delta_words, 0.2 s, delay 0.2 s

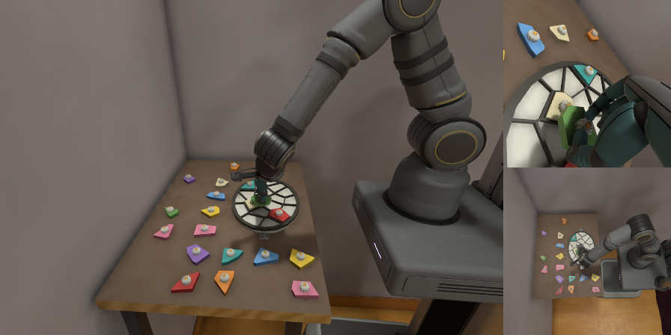R 20 389 561, -1 100 0, -7 0 100, 6, tips 14 25 90, 15 51 92, 6 37 58. Base. Camera 1289, -1 47 88, 100 1 0

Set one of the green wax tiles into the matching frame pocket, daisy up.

R right 33 down 18 away 25 cw 7 close 3t500501500i500497499m500500501 B500500500
